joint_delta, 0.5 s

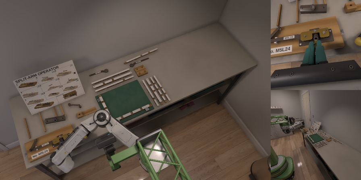R joints -19 97 -100 95 -130 100 112, 710 443 946, 77 0 -64, 0 -100 0, 7. Torso joints 348. Base. Camera 117 259 2460, 44 -25 -86, -44 -89 4

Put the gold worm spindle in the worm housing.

R506490495485493482490493 B500500500
